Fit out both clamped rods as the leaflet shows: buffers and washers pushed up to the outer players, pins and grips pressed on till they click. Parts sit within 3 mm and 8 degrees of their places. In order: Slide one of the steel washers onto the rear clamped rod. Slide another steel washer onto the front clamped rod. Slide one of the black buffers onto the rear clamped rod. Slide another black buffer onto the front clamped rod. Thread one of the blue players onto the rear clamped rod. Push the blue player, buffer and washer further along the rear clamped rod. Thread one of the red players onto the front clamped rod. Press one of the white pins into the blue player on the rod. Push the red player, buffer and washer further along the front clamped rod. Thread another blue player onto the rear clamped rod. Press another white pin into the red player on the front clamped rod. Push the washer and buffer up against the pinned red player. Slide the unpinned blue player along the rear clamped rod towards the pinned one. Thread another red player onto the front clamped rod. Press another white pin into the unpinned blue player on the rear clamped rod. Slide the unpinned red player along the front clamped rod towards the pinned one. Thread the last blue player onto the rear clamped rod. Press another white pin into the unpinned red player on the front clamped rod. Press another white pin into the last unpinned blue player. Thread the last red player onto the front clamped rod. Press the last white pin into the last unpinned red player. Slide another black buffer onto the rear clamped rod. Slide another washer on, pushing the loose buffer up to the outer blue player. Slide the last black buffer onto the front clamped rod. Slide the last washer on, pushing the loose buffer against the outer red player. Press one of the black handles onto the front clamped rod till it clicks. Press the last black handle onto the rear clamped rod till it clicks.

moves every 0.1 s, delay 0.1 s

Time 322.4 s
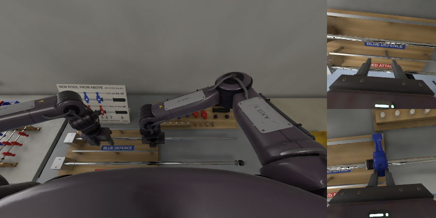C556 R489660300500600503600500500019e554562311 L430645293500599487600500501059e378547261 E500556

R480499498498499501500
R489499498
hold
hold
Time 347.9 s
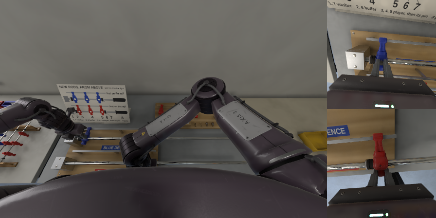C555 R483660267500600497600500501019e539566308 L391655306500600501600500501010e373551243 E500556

L501502498
L501498498
L501497498
hold
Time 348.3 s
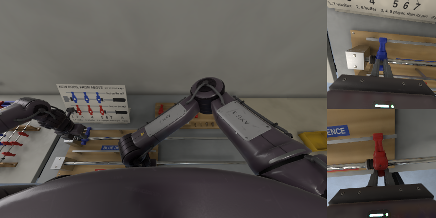C556 R483660267500600497600500501019e539565308 L391654306500600500600500501010e374551242 E500556

hold
R502499499500500500512 L501497499500500500514
hold
hold
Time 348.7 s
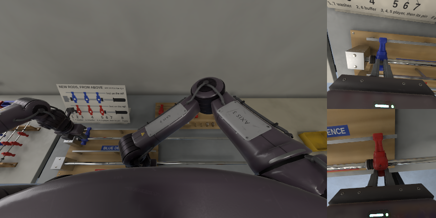C556 R483660267500600496600500501019e540565308 L391654306500600500600500501010e374551242 E500556

hold
hold
hold
R501500499
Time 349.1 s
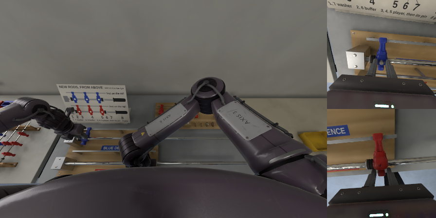C556 R483660267500600496600500501031e540565308 L391654306500600500600500501024e374551242 E500556

L501500499
hold
hold
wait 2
R501494499 L503494498
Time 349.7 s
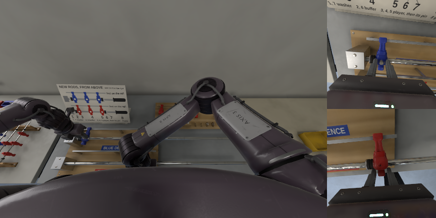C556 R483660267501600496600500501031e540565308 L391654306500600500600500501024e374551242 E500556

R501484499e500488503 L505485497
R504475504e501474505 L515482493499500501500
R508471510e508469507 L530487487497500500500
R514477521501499500500e517468508 L542493482496500500507
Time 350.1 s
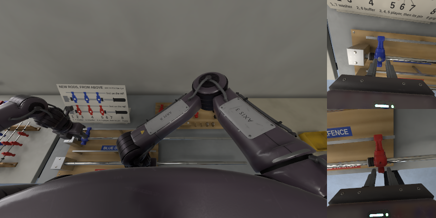C556 R484652268500600497600500501031e542556310 L396649304500600499600500501024e374551241 E500556

R521489534501498500500e526470509 L548498479496500500500
R526497543500497500500e536478507 L550500478496500500500
R527500545500497501500e540485505 L551501477495500500500
R527500545501497500500e540494503 L550501477495500500500
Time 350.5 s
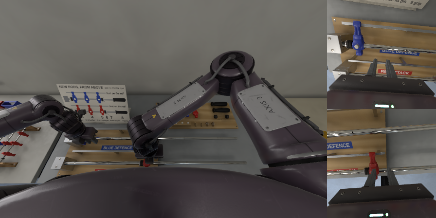C556 R493648284500600497600500505031e556546313 L417648295500600493600500501031e375550250 E500556

R527500545501497500500 L550501477496500500500e509499539
R527501544 L550501477496500500500
R527500544501498500500 L550500477495500499500
R527501544501497500500 L550501477495500499500
